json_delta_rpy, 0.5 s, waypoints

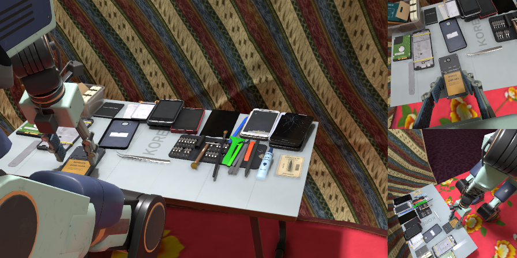R 397 67 41, 40 2 -92, 6 -100 0, 58. Camera -516 -461 644, 84 26 -48, 28 -96 -2

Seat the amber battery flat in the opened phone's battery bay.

{"arm": {"position": {"x": 14.6, "y": 1.0, "z": -2.9}, "rotation": {"roll": 0.3, "pitch": -7.2, "yaw": -0.1}, "grip": 0.16}}
